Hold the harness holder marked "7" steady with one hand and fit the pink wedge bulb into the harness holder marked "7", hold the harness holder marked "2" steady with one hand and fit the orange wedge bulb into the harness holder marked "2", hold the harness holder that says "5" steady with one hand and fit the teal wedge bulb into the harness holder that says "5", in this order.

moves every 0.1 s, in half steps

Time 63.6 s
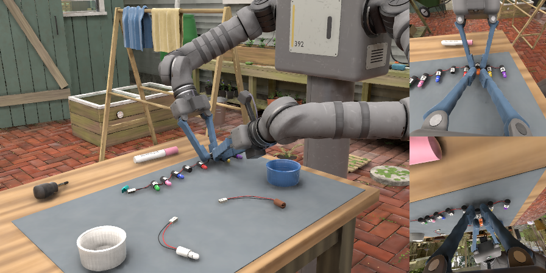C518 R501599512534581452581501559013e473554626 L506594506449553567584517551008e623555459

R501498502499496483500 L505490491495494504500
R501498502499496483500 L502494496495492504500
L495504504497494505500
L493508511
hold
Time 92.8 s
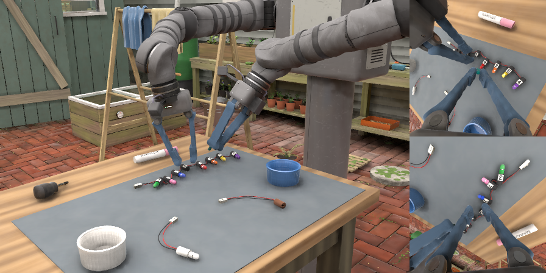C518 R485595497520598501402520501022e481517578 L503587501442581494546539580008e601508453

R488496524488436517500 L477496464571524513500e613564473
R492498522492440516500 L466494463565522512500e574572488
R490502520494444515500 L460494462561520510500e543594500
R491502517494444515500 L457494465560520509500e516606510
R492508516497444515500 L461494470559522507500
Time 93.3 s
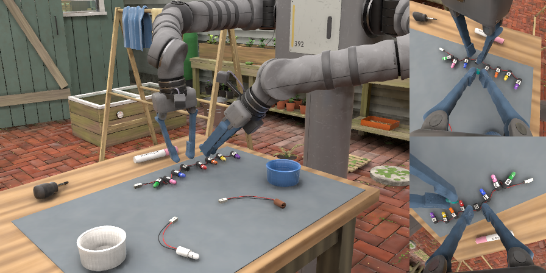C518 R483594501508600500410508458022e478513583 L497587494440570538558505581008e616524450

R493510511498446514500 L471494482555520505500
R497510505500454513500 L481494492546518504500
R498508501499468508500 L492494499531512504500
hold
hold
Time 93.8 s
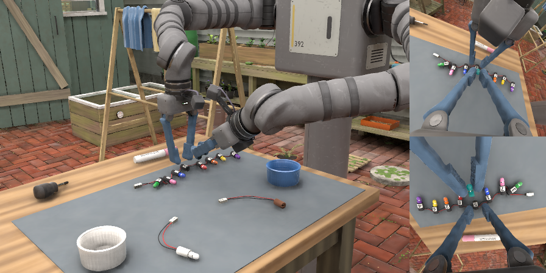C518 R482596503500600500425500433022e477511584 L493586491444554563567483573008e612536454

hold
hold
R504510505500502500500
R506520508500504500500
R506530508
R504532505
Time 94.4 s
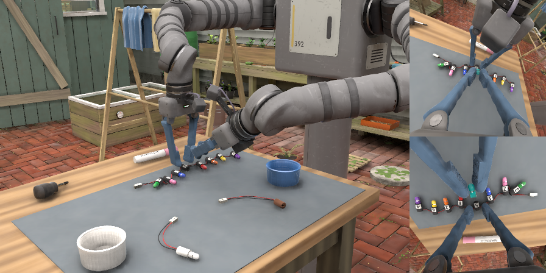C518 R483599504500600500425500434022e477512584 L493586491444553564567483572008e612537454

R501526502
R500518500500500500478
R500510500
hold
hold
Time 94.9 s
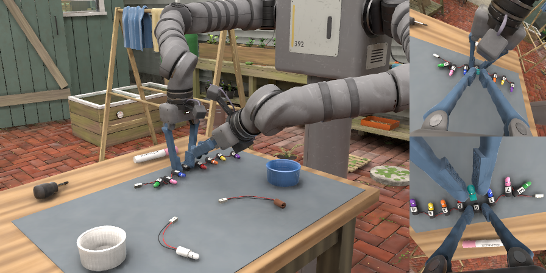C518 R483602504500600500425500434017e477514584 L493586491444553564567483572008e612537454

hold
hold
L498502501
R500498500 L497512505
R500496500499500498500 L493524513
